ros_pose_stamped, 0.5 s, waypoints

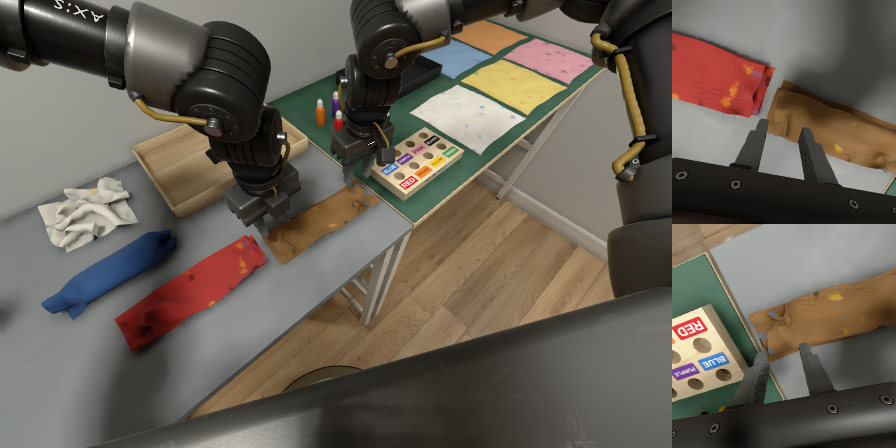R 524 -164 86, 6 3 -100, -34 94 0, 36. L 442 24 86, 7 3 -100, 52 -86 1, 36. Base. Head -14 55. Camera 120 -18 514, 56 -14 -82, -24 -97 0
right_pose: {position: {x: 0.5237, y: -0.1642, z: 0.0856}, orientation: {x: -0.170, y: 0.985, z: 0.007, w: 0.033}}
right_gripper: {position: 0.0360}
left_pose: {position: {x: 0.4417, y: 0.0238, z: 0.0856}, orientation: {x: -0.963, y: -0.268, z: -0.036, w: 0.004}}
left_gripper: {position: 0.0364}
base: {forward: 0.0000, left: 0.0000, turn_left: 0.000}
head: {pan: -0.243, tilt: 0.961}

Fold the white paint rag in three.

right_pose: {position: {x: 0.5235, y: -0.1642, z: 0.0855}, orientation: {x: -0.170, y: 0.985, z: 0.007, w: 0.033}}
left_pose: {position: {x: 0.4419, y: 0.0243, z: 0.0855}, orientation: {x: -0.963, y: -0.269, z: -0.036, w: 0.005}}
base: {forward: 0.0034, left: 0.0001, turn_left: 0.047}
